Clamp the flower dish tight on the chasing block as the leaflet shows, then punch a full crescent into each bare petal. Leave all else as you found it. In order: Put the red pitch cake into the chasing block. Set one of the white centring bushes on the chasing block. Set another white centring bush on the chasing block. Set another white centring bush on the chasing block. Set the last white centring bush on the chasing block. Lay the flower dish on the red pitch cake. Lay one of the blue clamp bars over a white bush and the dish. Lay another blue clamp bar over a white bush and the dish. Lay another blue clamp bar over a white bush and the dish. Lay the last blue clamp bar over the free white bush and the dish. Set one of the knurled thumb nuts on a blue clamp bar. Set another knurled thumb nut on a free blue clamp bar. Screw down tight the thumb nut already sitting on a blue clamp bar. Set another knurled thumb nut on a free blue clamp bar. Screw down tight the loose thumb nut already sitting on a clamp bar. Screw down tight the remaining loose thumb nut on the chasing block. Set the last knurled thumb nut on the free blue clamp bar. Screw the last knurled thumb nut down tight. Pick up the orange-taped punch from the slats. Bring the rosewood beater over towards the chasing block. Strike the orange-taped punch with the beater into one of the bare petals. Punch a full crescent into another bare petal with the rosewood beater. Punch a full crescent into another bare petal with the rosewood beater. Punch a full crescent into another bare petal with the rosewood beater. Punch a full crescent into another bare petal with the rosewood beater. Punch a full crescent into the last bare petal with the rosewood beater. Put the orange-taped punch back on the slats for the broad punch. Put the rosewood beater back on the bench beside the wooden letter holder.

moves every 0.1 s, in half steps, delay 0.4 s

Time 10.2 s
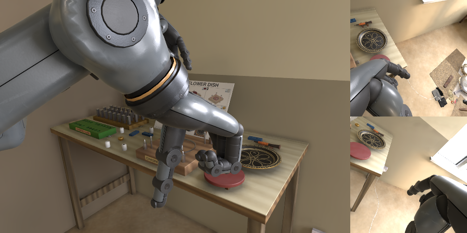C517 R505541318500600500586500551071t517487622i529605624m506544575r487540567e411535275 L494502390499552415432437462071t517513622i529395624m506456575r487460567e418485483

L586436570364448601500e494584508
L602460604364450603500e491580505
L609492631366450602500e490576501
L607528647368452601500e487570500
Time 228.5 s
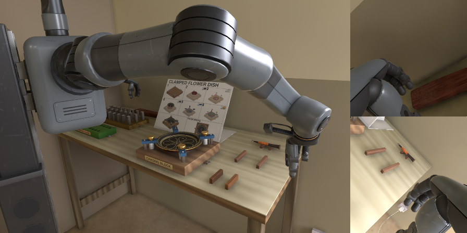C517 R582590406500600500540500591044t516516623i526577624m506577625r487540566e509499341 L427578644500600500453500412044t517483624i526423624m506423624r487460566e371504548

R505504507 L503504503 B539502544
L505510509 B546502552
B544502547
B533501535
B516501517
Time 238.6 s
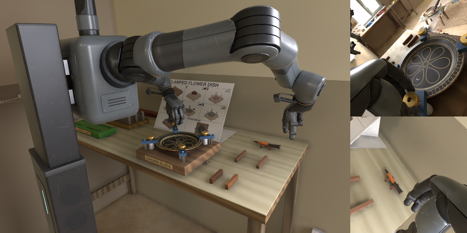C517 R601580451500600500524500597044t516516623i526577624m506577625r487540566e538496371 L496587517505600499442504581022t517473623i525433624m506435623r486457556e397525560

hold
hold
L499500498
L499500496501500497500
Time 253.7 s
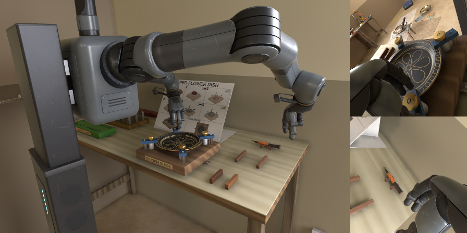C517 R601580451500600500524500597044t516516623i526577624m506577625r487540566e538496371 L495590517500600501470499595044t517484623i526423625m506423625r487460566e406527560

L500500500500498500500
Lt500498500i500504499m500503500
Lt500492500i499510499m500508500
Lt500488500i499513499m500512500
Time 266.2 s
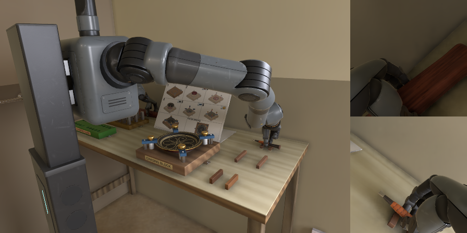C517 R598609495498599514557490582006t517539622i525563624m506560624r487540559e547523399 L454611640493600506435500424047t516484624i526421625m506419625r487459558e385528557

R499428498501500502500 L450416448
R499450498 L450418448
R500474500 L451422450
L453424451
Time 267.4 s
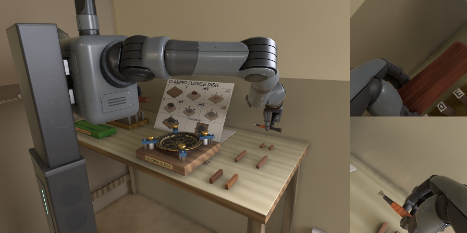C517 R598589494497599514557491582006t517538622i525563624m506560624r487542557e548509394 L432577616494600506435501424047t516484624i526421625m506420625r486457556e359485543

B479500512
B464499521
B453499529
R490488495501500497500 L487490492 B445498532
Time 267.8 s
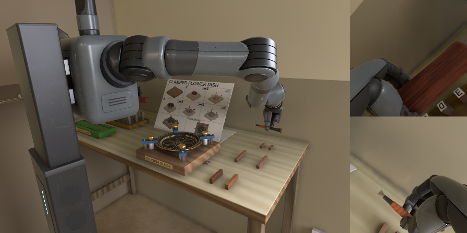C517 R598590495497599513557491582006t517538622i525563624m506560624r487542557e548509394 L431577616494600506435500424047t516484624i526421625m506420625r486457556e359485543

B441498533
B443498531
B451499526
B460499520
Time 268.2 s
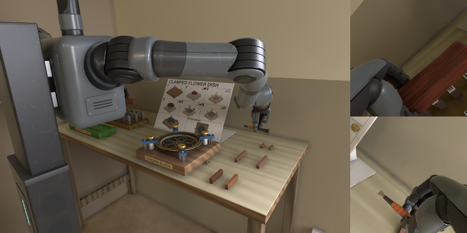C517 R582590495496599513551491585006t517538622i525563624m506560624r487542557e540509392 L407577605493600505440500420047t516484624i526421625m506420625r486457556e343485530

Rt506534481m500479488r500501499 B473500514
R504502501 L505500502 B488500506
hold
hold
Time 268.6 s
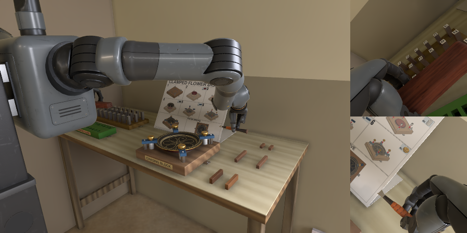C517 R558589493495599513543490590006t517538622i525563624m506560624r487542557e526510387 L374577586493600505447501415047t516484624i526421625m506420625r486457556e317485505

L505498502
hold
hold
hold
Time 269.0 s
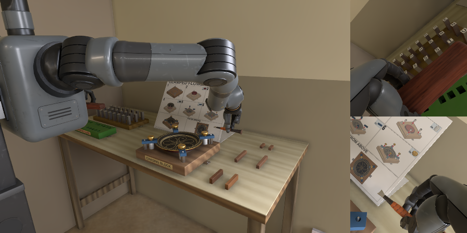C517 R554589492495599513542490590006t517539622i525563624m506560624r486543556e521510384 L368577582493600505449501414047t516484624i526421625m506420625r486457556e310485498

hold
hold
hold
R499476498 L520496485500520500500
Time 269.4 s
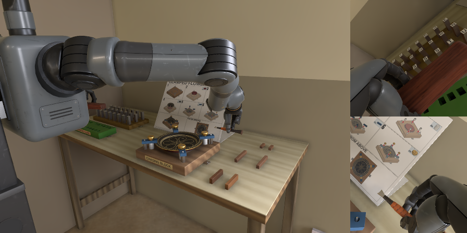C517 R554589492495599513542490590006t517539622i525563624m506560624r486543556e521510384 L368577583493600505449500414047t516484624i526421625m506420625r486457556e310485498

R499454498 L543498472500540500500
R499450498 L560500464502554499500
R501458497 L565502462501562502500
R500476500 L569502461501564502500
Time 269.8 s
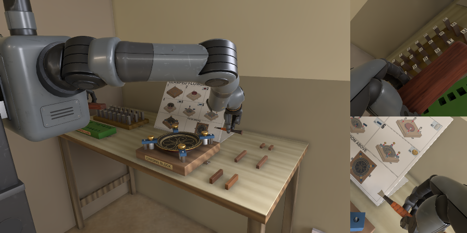C517 R554589492495599513542491590006t517539622i525563624m506560624r486543556e521510384 L369577583493600505447500415047t517484624i526421625m506420625r486457556e310485498

L569502461500566500500
L568502459500566500500
R499498498 L568502459500564500500
L569502461502564499500
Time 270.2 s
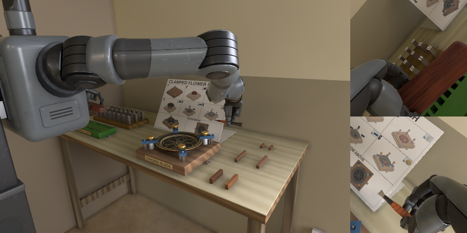C517 R554580492495599513542490590006t517539622i525563624m506560624r486543556e522505382 L382578575495600507418500443047t516484624i526421625m506420625r486457556e311488499

L567502462502566499500
L565502460500566500500
Rt506533482m500478487 L567502462500564500500
L567502462502562499500
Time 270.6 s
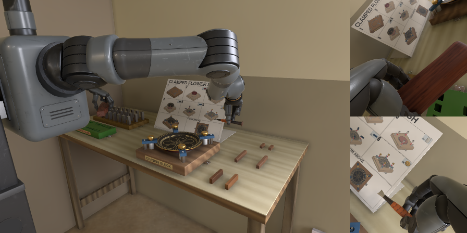C517 R554580492495599513542491590006t517539622i525563624m506560624r486543556e521505382 L397579567499600509401500488047t517484624i526421625m506420625r486457556e313495505

L569502461502564499500e561550536
L567502462500564500500e571546534
L569502461500564500500e579542532
L562504466502564499500e581534527
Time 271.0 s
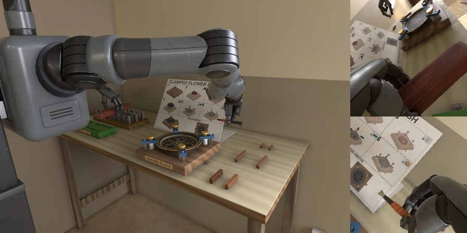C517 R554579492495599513542491590006t517538622i525563624m506559624r486543556e521504382 L412580559504600508407500536047t517484624i526421625m506420625r486457556e320508512

L556506468502564499500e584530522
L550506472500562500500e584526515
L544508474500560500500e585518513
L544516474502552499500
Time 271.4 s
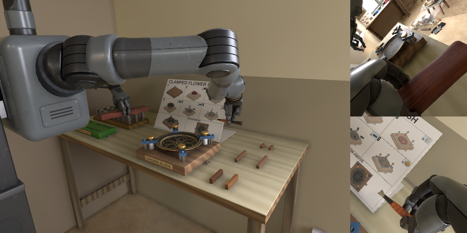C517 R554580492495599513542490590006t517538622i525563624m506559624r486543556e521504382 L427582550507600506435500576047t517484624i526421625m506420625r486457556e335519520

L548528473502538499500
L540556475500520500500
L528580482
L512578492
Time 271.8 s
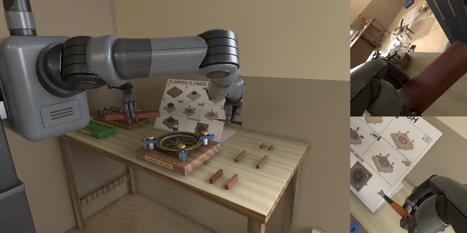C517 R554580492495599513542491590006t517538622i525563624m506559624r486543556e521505382 L436584545509600502470500596047t517484624i526421625m506420625r486457556e354524523

L504560499
L500532500
L499508498
hold
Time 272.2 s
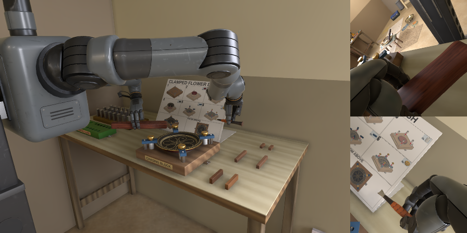C517 R554580492495599513542491590006t517538622i525563624m506559624r486543556e521505382 L445598540508600501489500599047t517484624i526421625m506420625r486457556e367531522

L497494499501500497500
hold
hold
hold
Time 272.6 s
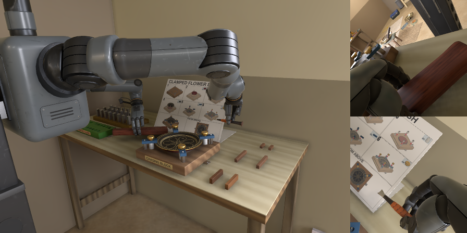C517 R554580492495599513542491590006t517538622i525563624m506559624r486543556e521505382 L446604540509600501488500599047t517484624i526421625m506420625r486457556e370535521

hold
hold
R499498498 L501498497
hold
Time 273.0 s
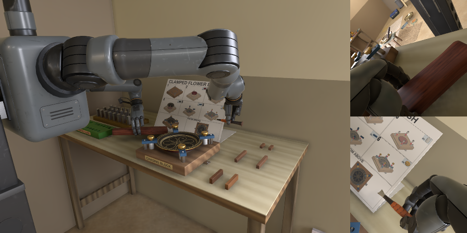C517 R554580492495599513542491590006t517538622i525563624m506559624r486543556e521505382 L445604540510600501488500599047t517484624i526421625m506420625r486457556e369535521

hold
R499498498
hold
L498502501501502497500
L496512499502502493500e492500501
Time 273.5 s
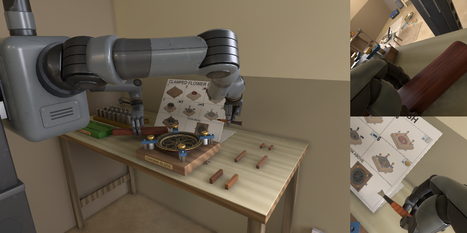C517 R554580492495599513542491590006t517538622i525563624m506559624r486543556e521505382 L446604540509600501488500599047t517484624i526421625m506420625r486457556e369535521

L496518499501502491500
L496518499501502491500
L497514499
L500510500
L502510499t502478495i499512498m500512497
Lt500499500i500501500m500501500
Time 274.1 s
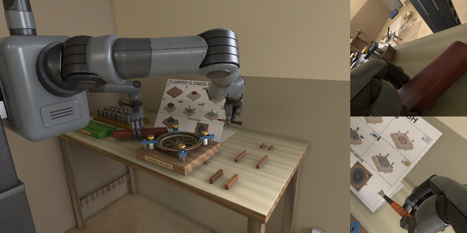C517 R554579492495599513542491590006t517538622i525563624m506559624r486543556e521504382 L445607540513599502489499599047t517484624i526421625m506420625r486457556e368535520

Lt500501500i500499500m500499500
Lt500501500i500498500m500498500
Rt504533482m500478486 Li500498500m500498500
Lt500501500i500497500m500497500
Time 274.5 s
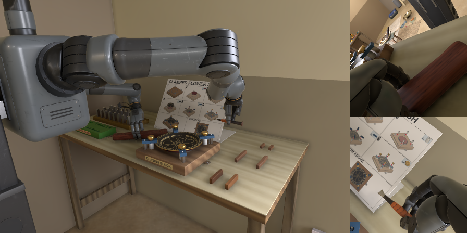C517 R554580492495599513542491590006t517538622i525563624m506559624r486543556e521504382 L445610540515599502490500600047t517485624i526421625m506420625r486457556e368537520

Lt501509499i501492500m500493499r500501504
Lt501514499i501488500m500489499r500501505
Lt500509500i501492500m500493500r500500506
Lt500503500i500498500m500498500r500501506
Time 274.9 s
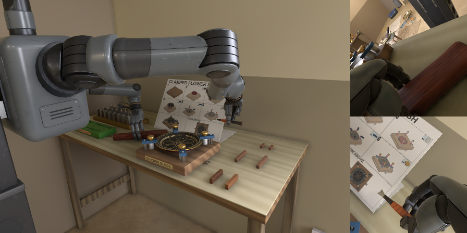C517 R554579492495599513542490590006t517538622i525563624m506559624r486543556e521504382 L445610540515599502490499599053t516488624i527419625m506418625r486457556e368537520

Lr500501505
Lt500498500
Lm500501500r500501502
hold
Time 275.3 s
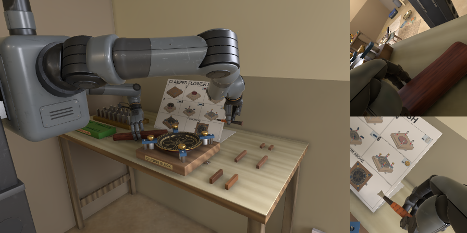C517 R554579492495599513542490590006t517538623i525562624m506559624r486543556e521504382 L445610540515599502490499599074t517499623i528408625m506408625r487458561e368537520

hold
L498474501
L500450500500498500500
L502450499497484503500
L501466497494464506500
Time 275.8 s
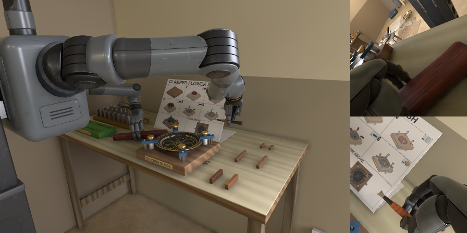C517 R554579492495599513542490590006t517538623i525562624m506559624r486543556e521504382 L445610540515599502490499599071t517497623i528409625m506409625r487460566e368537520

L502482499491440512500e461490503
L501492502489420517500e452492502
L501496502487410517500e445492500
L503498501486406515500
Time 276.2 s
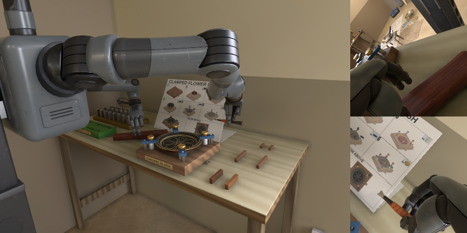C517 R554579491495599513542490590006t517538623i525562624m506559624r486543556e521504382 L445603540514599502485500599071t517497623i528409625m506409625r487460567e365534521

L502500499489406512500
L500502500491406510500
L498500501496410506500
L498500501498414501500e443496484
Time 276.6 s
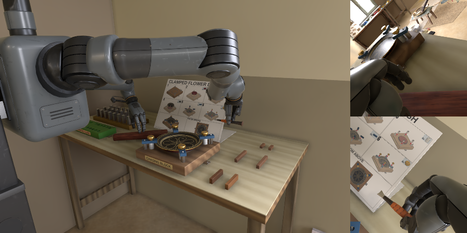C517 R554580492495599513542491590006t517538623i525562624m506559624r486543556e521505382 L445600540502600499435502576071t517497623i528409625m506409625r487460567e355532521

L501500496499416498500e449536469
L501500496501416497500e460564459
L499500498502414499500
L500500500502410499500
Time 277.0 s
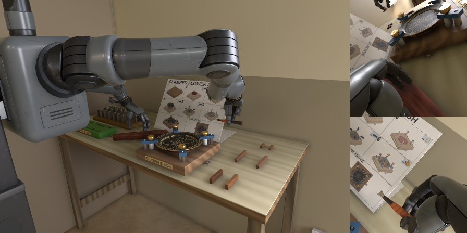C517 R554579492495599513542490590006t517538623i525562624m506559624r486543556e521505382 L445600540498600492402499517071t517497623i528409625m506409625r487460567e343529520

L500500500502404499500
L500500500503402501500
L500500500503404501500
L500502500503406501500
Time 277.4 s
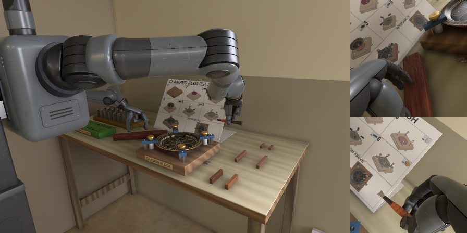C517 R554579492495599513542490590006t517538623i525562624m506559624r486543556e521504382 L445600540504600492410500456071t517497623i528409625m506409625r487460567e335539512

L500500500501418502500e569544480
L499500498501436502500
L499500498501458502500
L499500498501482502500
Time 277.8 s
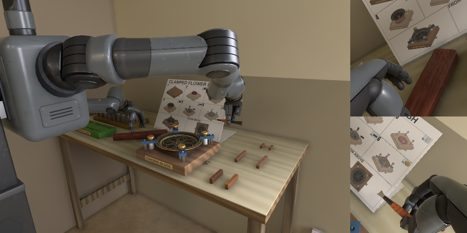C517 R554579492495599513542490590006t517538623i525562624m506559624r486543556e521504382 L446600540509600496461500408071t517497623i528409625m506409625r487460567e341555504

L498500501501496502500
hold
hold
hold
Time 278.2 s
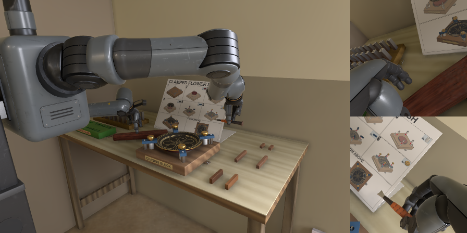C517 R554580492495599513542491590006t517538623i525562624m506559624r486543556e521504382 L446600540510599501508500400071t517497623i528409625m506409625r487460567e353562501

L502516499
L502532499
L502536499500502500500
L500532500
L500528500
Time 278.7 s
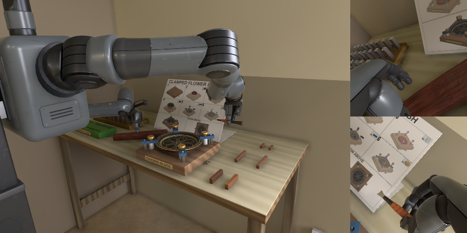C517 R554579492495599513542490590006t517538623i525562624m506559624r486543556e521504382 L446600540509600501510500401071t517497623i528409625m506409625r487460567e354563501

L500526500
L500516500
hold
hold
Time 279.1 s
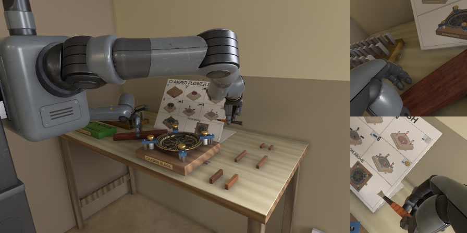C517 R554579492495599513542490590006t517538623i525562624m506559624r486543556e521504382 L446607540509600501509500400071t517497623i528409625m506409625r487460567e354564499

Lt500497500i500502500m500503500
Lt500491500i499508500m500508500
Lt500487500i499511500m500512500
Lt500488500i499511500m500512500
Lt500489500i499511500m500512500
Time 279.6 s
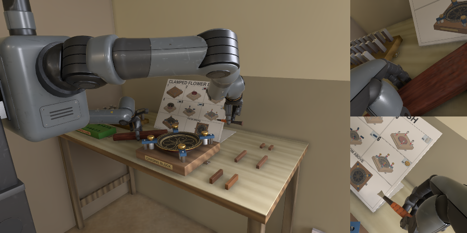C517 R554579491495599513542490590006t517538623i525562624m506559624r486543556e521504382 L446611540509600501509501400071t517497623i528409625m506409625r487460567e354565498

Lt500501500i500501500m500500499
Lt501485498i500507499m500506498r500499499
Lt503468493i499514498m500513496r500500497
Lt504457487i498521496m500520494
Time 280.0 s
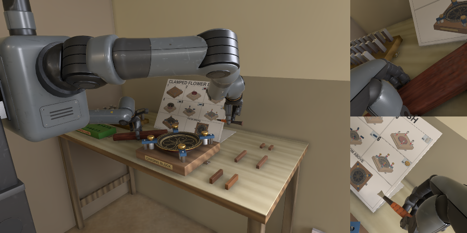C517 R554579492495599513542490590006t517538623i525562624m506559624r486543556e521504382 L446610540509600502509501400050t517487624i527420625m506421625r487460567e354565498

Lr500500497
Lt504457486i498524495m500522494r500500497
Lt505458486r500500497
Lr500500497
hold
Lm500522493r500499497
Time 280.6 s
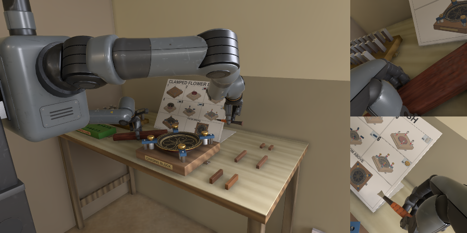C517 R554579491495599513542490590006t517538623i525562624m506559624r486543556e521504382 L446611540509600501509500400047t516485623i527420625m506421624r487460564e354565498

hold
hold
Lr500499498
hold
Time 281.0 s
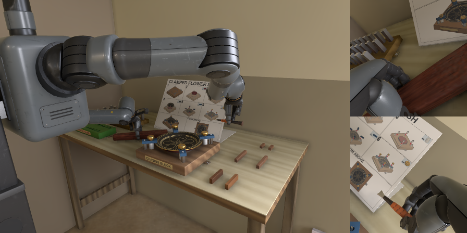C517 R554579491495599513542490590006t517538623i525562624m506559624r486543556e521504382 L446611540509600501509500400047t516485624i527420625m506421625r487460560e354565498

hold
L502472499e502490512
L505440496
L518416490502510499500
R495498498499498496500t506533483 L531408479499522498500
R473498501496494482500 L538406474500536494500
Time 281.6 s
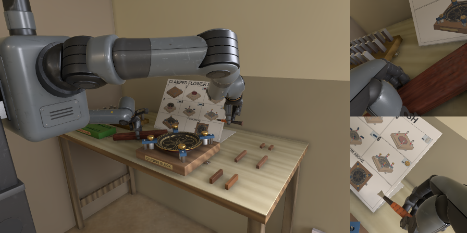C517 R554579492495599513542490590006t517538623i525562624m506559624r486543556e521504382 L446611540509600501509500400047t516485624i527420625m506421624r487458556e354565498

R446498504493488467500 L539406473499546492500e495470529
R424498507492482452500 L539408472500548494500
R414498509489478445500 L541406471500546494500
R410500508488476443500 L544406470497544492500
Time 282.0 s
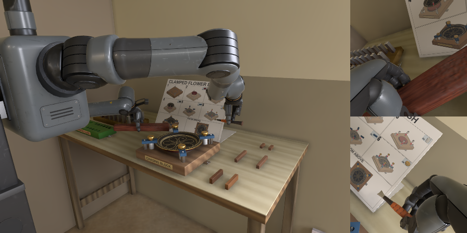C517 R554579492496599512541490591006t517538623i525562624m506559623r486543556e521504382 L450596538509600500501500400047t516485624i527420625m506421624r487458556e356562502

R413502507488476443500 L545406471498542494500
R413502507490476442500e500524532 L544406470498542494500e528466526
R414502509490478442500e498524543 L543408470498542494500e530464525
R412500508488478443500e495528553 L541408473499542492500e534464524
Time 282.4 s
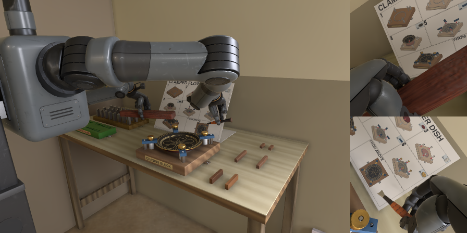C517 R540579493527596507526485595006t517538623i525562624m506558623r486543556e521509380 L459576532513599496467501406047t516485624i527420625m506421624r487458556e356556508

R413504505487478443500e493532558 L541412473499540492500
R417504506488478443500e490530561 L534426475498534494500t507457486r500499500
R417504506488478443500 L525444481499524496500
R417506506488478443500 L514466491499514498500
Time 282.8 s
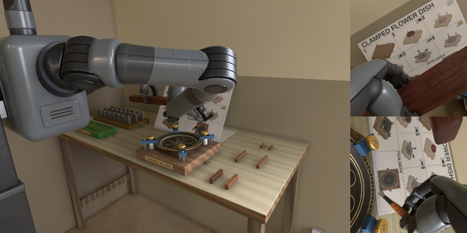C517 R523579494564577509503486599006t518538623i525562624m506558623r486543556e521514386 L469557525515599491439502421047t516485624i527420625m506421624r487458556e363549513

R419506505489478445500 L503488497
R431506503489482451500t504534482m500479488 L498498501499500498500
R446504502491486463500e479514548
R473502501495492480500
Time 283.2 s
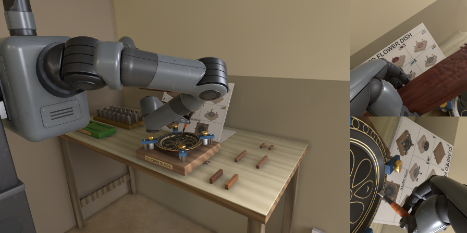C517 R506579495588544516483498599006t518538623i525562624m506558623r486543556e519521399 L476541520515598487421504438047t517485624i527420625m506421624r486457556e371542517

R491500499
hold
hold
R503510501497500503500 L511498507496514499500
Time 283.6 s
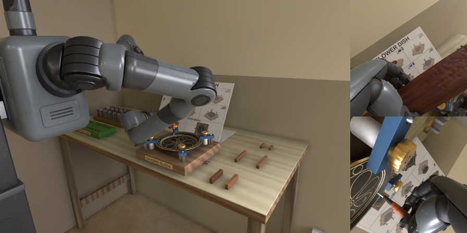C517 R491579497596512527472513595006t517538623i525562624m506558623r486543556e513527411 L477540520516598486420504440047t517485624i527420625m506422624r486457556e371542517

R503522501494500506500 L524502513491530499500
R501524502496500506500 L531502517490538497500
R500518500 L531502517490538497500
R499512498 L529500515490536497500t504457485m500521494
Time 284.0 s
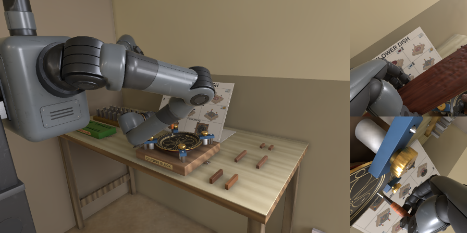C517 R490579497596510528471514595006t517538623i525562624m506558623r486543556e513527412 L477540519516598486420504440047t517485624i527420625m506422624r486457556e371542517

R499510498 L523500511493532498500
R499508498 L513498506496518499500
L503496503497506499500
L500498500
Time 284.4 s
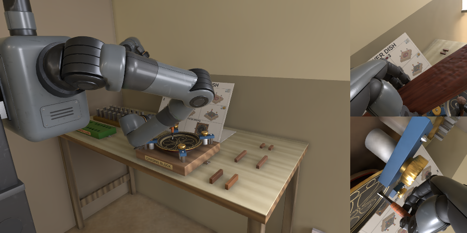C517 R491584497595514527470516594006t517538623i525562624m506559623r486543556e512529412 L483541522511597477407502462047t518485624i527420625m506422624r486457556e375540517

hold
hold
hold
R501506497501500502500 L503498501502496499500
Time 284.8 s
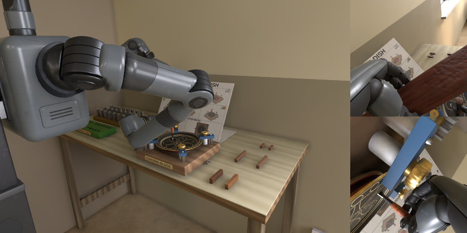C517 R491584497595513528470515594006t516538623i525562624m506559623r486543556e512529412 L486541524508596471403501477047t516485624i527420625m506421624r486457556e379537518

L500520500508494499500
L499628496529490505500
L496712489544490512500
L497610491522498507500
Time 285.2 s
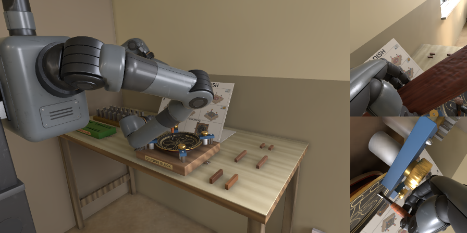C517 R491584497595513528470515594006t516538623i525562624m506559623r486543556e512529412 L486542524508596472403501476047t516485624i527420625m506421624r486457556e379538518

R502506499 L501442502488504496500
L505352509473504490500
L502372506474504492500
R499506498 L499532498507498502500
